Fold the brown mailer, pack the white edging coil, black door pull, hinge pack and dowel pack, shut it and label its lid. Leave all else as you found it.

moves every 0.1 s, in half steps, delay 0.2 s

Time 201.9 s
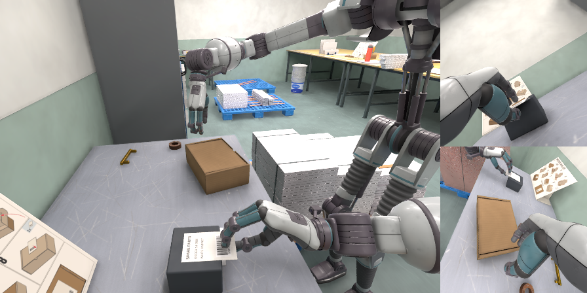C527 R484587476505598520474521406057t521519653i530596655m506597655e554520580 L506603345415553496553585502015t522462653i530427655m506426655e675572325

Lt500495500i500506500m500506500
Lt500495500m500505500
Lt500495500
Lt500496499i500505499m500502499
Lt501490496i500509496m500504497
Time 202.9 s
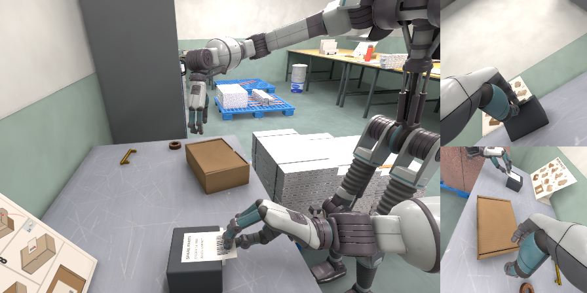C527 R484587476505598520474521406057t521519653i530596655m506597655e554520580 L506602345415553496553585502000t522453652i530435655m506434654e675572325

L511486501
L518472501
L527458501
R503498499 L530438500
L529424502
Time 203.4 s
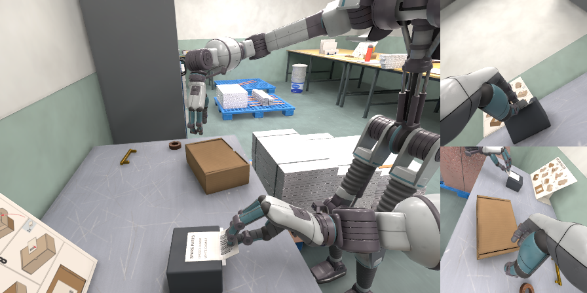C527 R484587476505598520474521406057t521519653i530596655m506597655e554520580 L508599345415553496553585502000t521452652i530437654m506435654e677572325

L525414500e522452455
L521420503e514442449
L515436501e509450459
L511456501e505468473
L506478501e504486489
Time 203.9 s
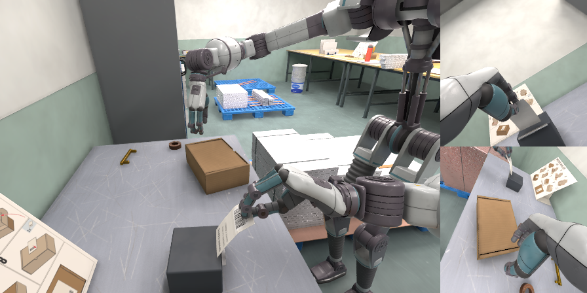C527 R484587476505598520474521406057t521519653i530596655m506597655e554520580 L515580345416553496553585502000t521452652i530437654m506435654e684563316

Le503496495
hold
hold
hold
R492498498500496500500 L498500517
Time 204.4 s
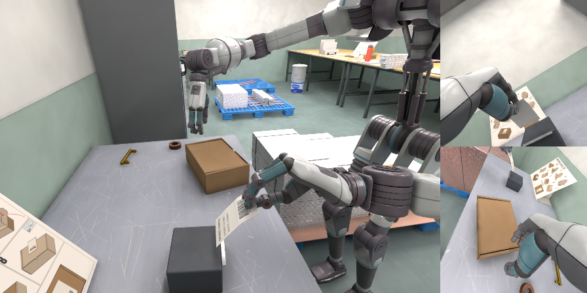C527 R484587476505598520474521406057t521519653i530596655m506597655e554520580 L516575345416553496553585502000t521452652i530437654m506435654e685558312

R484500496500492500500 L494500540500498500500
L487500570500494500500e467520514
L482500591500492500500e455528523
L481500606501490498500e447540535
L483500611499490497500e445550547
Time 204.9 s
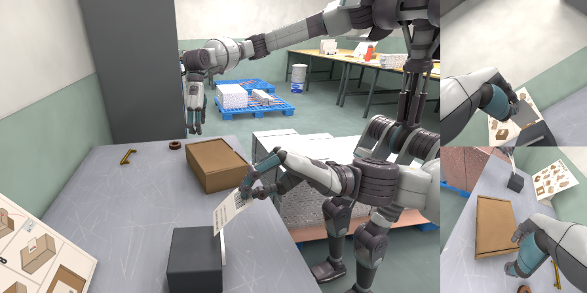C527 R482587475505598520478521405057t521519653i530596655m506597655e552521578 L515575352416553495553585503000t521452652i530437654m506435654e682561314

L483502614499490497500e444556556
L482500613501490498500e442558564
L480500612501490498500e442558573
L481502610501490498500e442558580
L480500612500492500500e443554587
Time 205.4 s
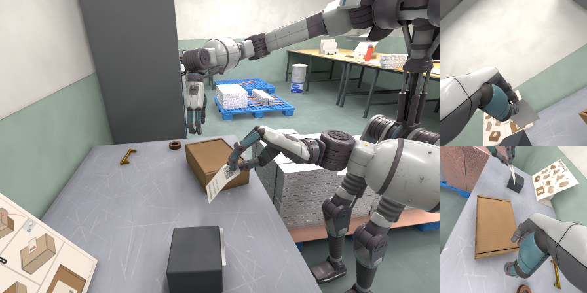C527 R482587475504598521477521405057t521519653i530596655m506597655e553521578 L510576383417555487554584509000t521452652i530437654m506435654e667573326

R500500500 L482502613498492499500e443552592
L483500611498490499500e445548597
L483502611501490498500e446544603
L480500612501490498500e447538605
L480502612501490498500e449532609
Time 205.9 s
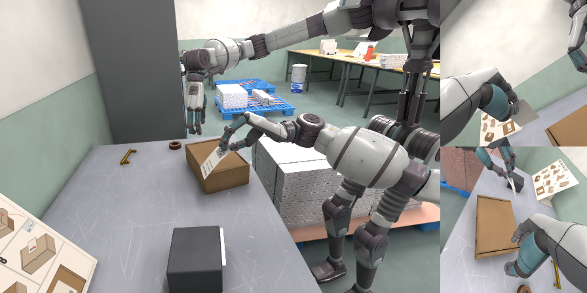C527 R482587475505598521477521405057t521519653i530596655m506597655e552521578 L505576411419555480554583513000t521452652i530437654m506435654e653587349

L482502613501490498500e451526610
L483500611501490498500e453520611
L482500609499492497500e457514609
L482500600501492498500e461508601
L485500581500494500500e468502580
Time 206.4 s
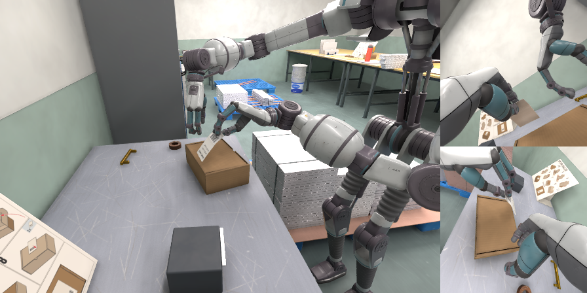C527 R482587475504598521477521405057t521519653i530596655m506597655e552521578 L500576439422557473554582519000t521452652i530437654m506435654e640594377

L492504557500496500500e479500555
L498518529e495500527
L503534511e507502508
L511548504e517506498
L516552504e522508498
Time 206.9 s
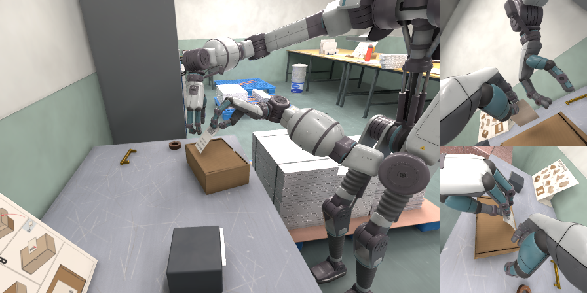C527 R482587475504598520477521405057t521519653i530596655m506597655e552521578 L498577454424557470553582521000t521452652i530437654m506435654e633595395

L519552506e522508498
L517546507
L513542505
L511536504
L506522501
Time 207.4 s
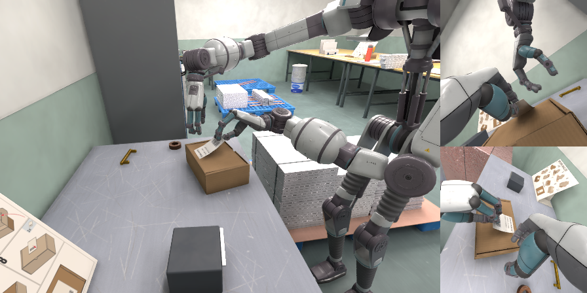C527 R482587475504598520477521405057t521519653i530596655m506597655e552521578 L501590455424557470553582521000t521452652i530437654m506435654e638597394

hold
hold
L500500500
Lt503488496
R503502490 L502500501
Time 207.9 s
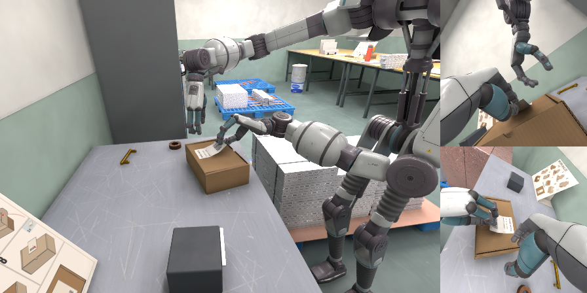C527 R482587475504598520477521405057t521519653i530596655m506597655e552521578 L503594456424557470553582521000t521452652i530437654m506435654e640598395

R510506474 L504500502
R522510448 L505500503
R531514423
R532524417
R527538430e483522461
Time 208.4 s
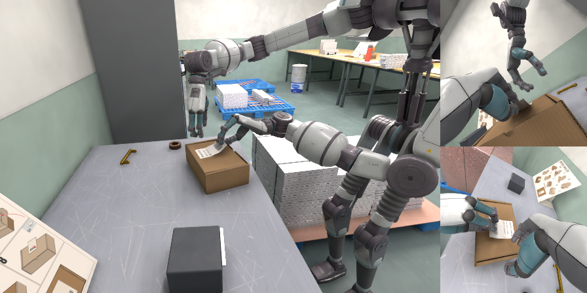C527 R485588468505598520477521405057t521519653i530596655m506597655e551522575 L504595456424557470553582521000t521452652i530437654m506435654e640598395

R519542458
R509536480
R504530493
R500526500
R500520500
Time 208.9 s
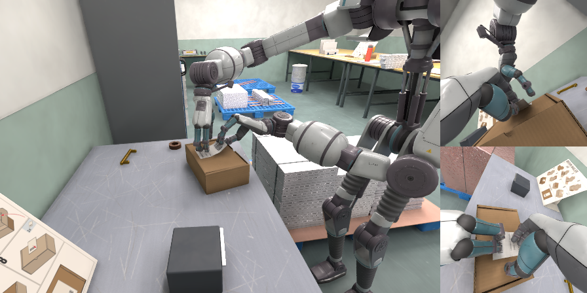C527 R490597456505598521477521405057t521519653i530596655m506597655e548528567 L504594456424557470553582521000t521452652i530437654m506435654e640598395

hold
Ri500503500
Ri500504501m500502501
Ri500505501m500503501
Ri499506501
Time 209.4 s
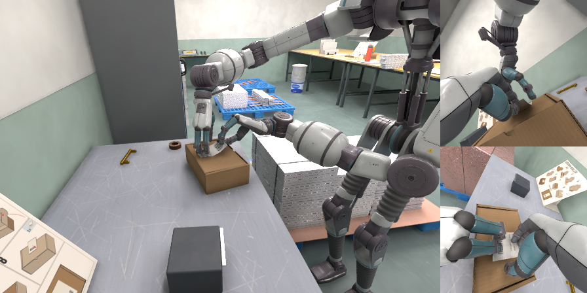C527 R490598455504598519477519405054t521519653i530593654m506595654e548529567 L504595456424557470553582521000t522452652i530437654m506435654e641598395

hold
Ri500507501m500504501 Lt501494498i500505498m500502499
Ri500508501 Lt500501500i500501500m500501500
Rm500504501 Li500499500m500499500
Ri500509501m500504501
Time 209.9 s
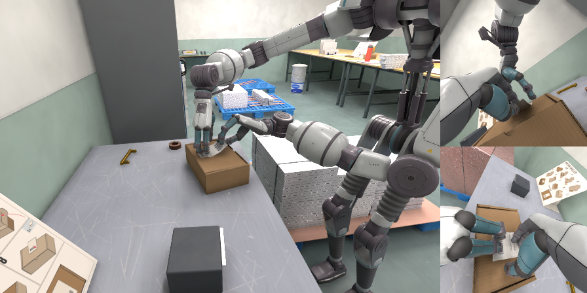C527 R490598455504598519477519404055t521519653i530594654m506595654e549529567 L504595456424557470553582521000t522452652i530436654m506435654e641598395

Rm500504501 Lt500501500i500499500m500498500
Ri500509501 Li500498500m500498500
Ri500510501m500504501 Lt500505500i500495500m500495500
Lt500511500i500488500m500489500
Lt500512500i500489500
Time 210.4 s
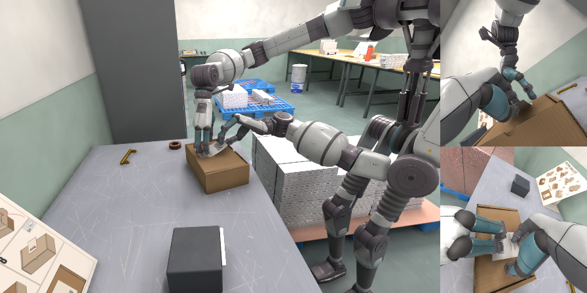C527 R490598455504598519477519404056t521519653i530595654m506596654e549529567 L504594456424557470553582521001t521455652i530434654m506433654e641598395

Ri500511501m500504501 Lt500510500
Lt500507500
hold
Ri500512501 Lt500502500
L500500500t500500501
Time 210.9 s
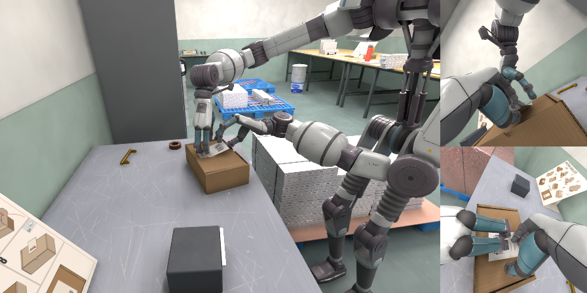C527 R490598455504598519477519404056t521519653i530595654m506597654e549529567 L504595456424557470553582521026t521469653i530422654m506423654e640598395

Lt500498501m500499501
Ri500513501 Lt500497500
Rm500504501 Lt500497500
R500516500 Lt500497500
L502496501t500497500
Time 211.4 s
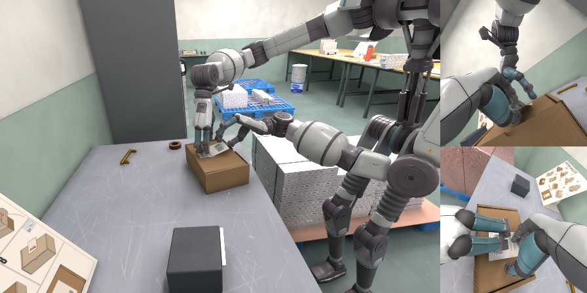C527 R490598455504598519477519404057t521519653i530595655m506597654e549529567 L504594456424557470553582521025t521468653i530422654m506422655e640598395

Ri499513501 L511490504
Rm500503501 L522482510
Ri499514501 L533476516
L540470519t500498499e516506504
Ri499515500m500502501 L541470520e516506504
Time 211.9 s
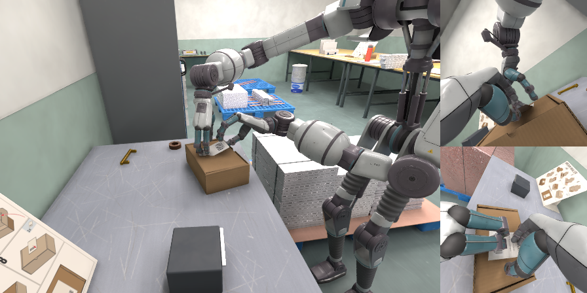C527 R490598455504598518478519404057t521519653i530595655m506598654e549529567 L506593456424557470553582521023t521466654i530422654m506421655e642598395

L539470521e517506507
Ri499515500m500499500 L534474521e515504510
Rm500498499 L525480513t501497499
Rm500497499 L508492502
Lt500499500
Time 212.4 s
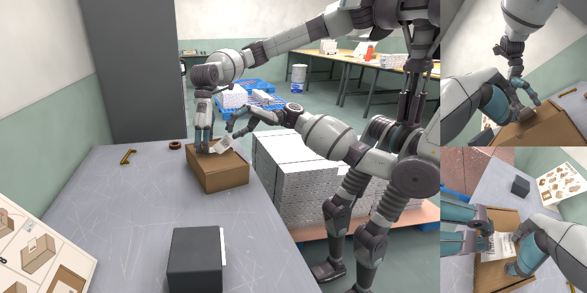C527 R490598455504598518478519404059t521519653i529599655m506599655e549529567 L515586461423557470553582521022t521464653i530422654m506421655e645599396

Ri500510500m500499500 Lt500499500
Ri500509500
L497502501
Ri501509501
Ri501508501 L496504500
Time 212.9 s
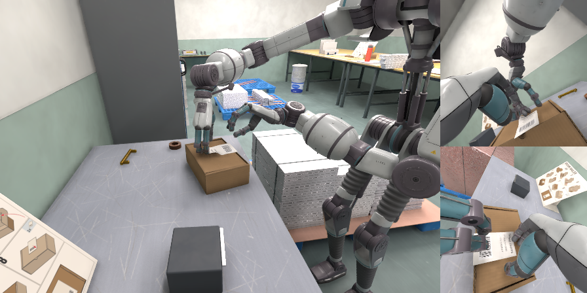C527 R490598455504598518478519404058t521519653i529599654m506597654e549529567 L516585461424557470553582521020t521463653i530422654m506421655e646599396

hold
Ri500507501 L496504500
hold
hold
Ri500507500
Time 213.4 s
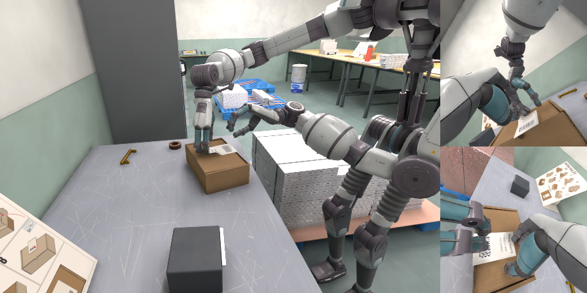C527 R490598455504598518477519404058t521519653i530598655m506597654e549529567 L515586461424557470553582521020t521463653i530422654m506421655e646599396

R500516504
R500504504i501506500
R503494504504502500500
R516490509496506503500
R533490516485512506500i500502500
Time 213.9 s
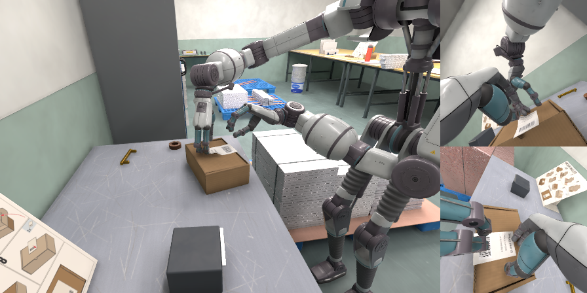C527 R490598455504598518477519404059t521519653i530600655m506597654e549529567 L515586461424557470553582521020t521463653i530422654m506421655e646600396

R542494523481516506500i499495500
R542500523481516506500i499494500
R525502513487510502500i500495500
hold
hold
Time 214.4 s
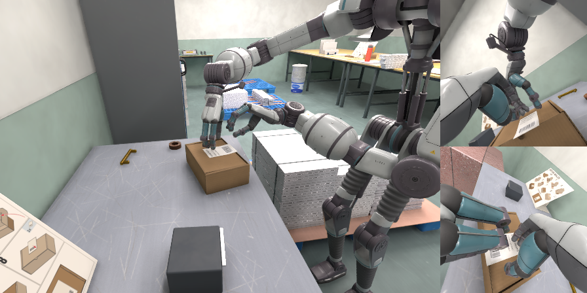C527 R498596459501600506466506406058t521519653i530599655m506597654e557528579 L515585461423557470553582521020t521463653i530422654m506421655e646600396

hold
hold
hold
hold
R504504502
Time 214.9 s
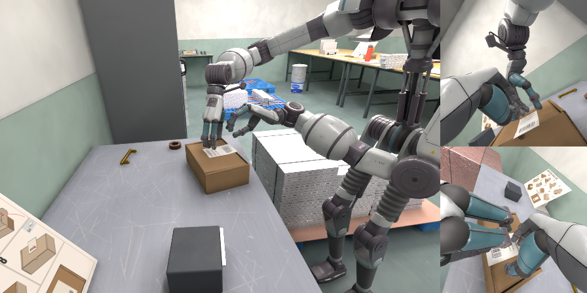C527 R498596459502600505466506406057t521519653i530597655m506597654e558528580 L515586461424557470553582521020t521463653i530422654m506421655e646599396

hold
hold
hold
R499510502
R500516500
R502522501500502500500
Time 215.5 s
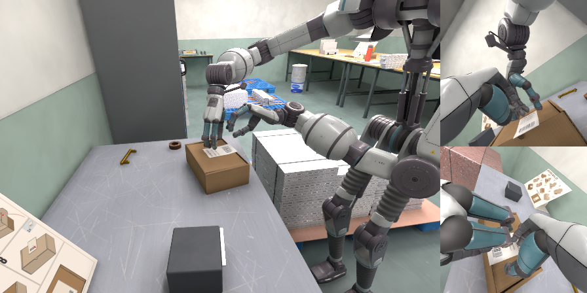C527 R499596459502600505466506406057t521519653i530597655m506597654e558528581 L515586461424557470553582521020t521463653i530422654m506421655e646599396

R500518500
R494512499
R484506496
R478506495i499500500
R474506493
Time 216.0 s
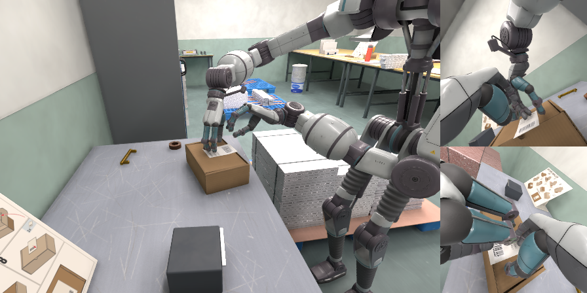C527 R498599459502600505465505406057t521519653i530596655m506597654e559529580 L515586461424557470553582521020t521463653i530422654m506421655e646599396

R476506494i499502500
R478506495
R486506497m500501500
Ri500504500
hold
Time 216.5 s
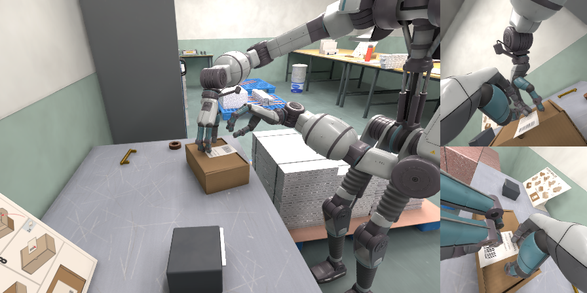C527 R493599457502600504465505406056t521519653i530595654m506596654e557530577 L515586461424557470553582521020t521463653i530422654m506421655e646599396

hold
R504494500504496500500i499505500
R511484501508492498500
R523482504511490497500e490482501
R531486506509492496500i501499500e495482504
R527502508506494497500i501498500
R517512507503496499500
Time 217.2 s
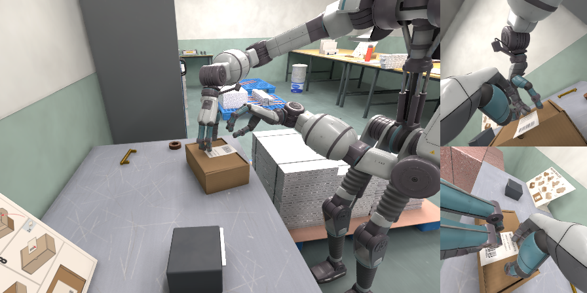C527 R495597458502600509469509405058t521519653i529599654m506597654e555529576 L515586461424557470553582521020t521463653i530422654m506421655e646600396

R509524505
R502524501
R490514497
R484514496i499500501
R476512494i499502501
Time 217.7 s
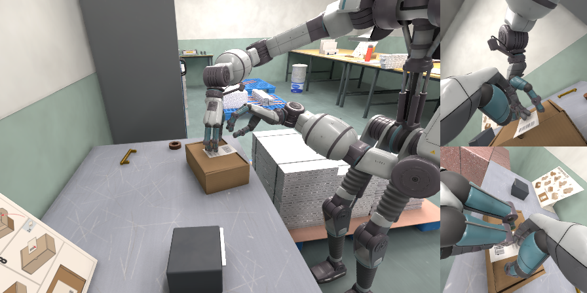C527 R499599459503599511472511405057t521519653i530596654m506596654e556528577 L515586461424557470553582521020t521463653i530422654m506421655e646599396

R472512494
R472512494i499506501m499502501
R475512496i499507501
R483512498i499508501m499503501
Ri499509501m500504502
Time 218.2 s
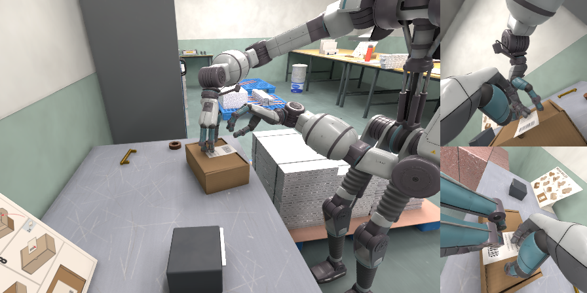C527 R494599457503599510473511404054t521519653i530592654m506595654e554530574 L515586461424557470553582521020t521463653i530422654m506421655e646599396

Ri498510501
Ri498511501m500505502
hold
R494508499t500498500i499513501m499508501 L499508497502500496500t500503500i500496500m500497499
R494496499t500494500i500517500m499512501 L505524498504500489500
R492486502503498499500t500491500i500521499m499516500 L507542499506500485500m500497500
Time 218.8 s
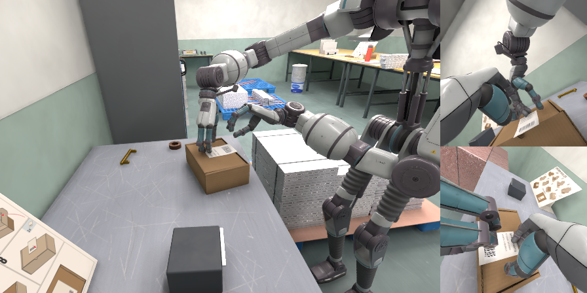C527 R493599457503599510473511404055t521519653i529594654m506595654e553530573 L515586461424557470553582521020t521463653i530422654m506421655e646599396

R490478506500494500500t500489500i500521498m500515499 L507556499506500485500
R484478516497486501500t500489500i501508499 L504560497504500489500e511502501
R479488530493478501500t500489500i501501501m501506500 L499558497e504502497
R473496537491472500500t500489500i501500501m501505500 L489540494e497500496
R467500539489470499500t500490500i500504501m500506500 L479520493501500498500e489498499
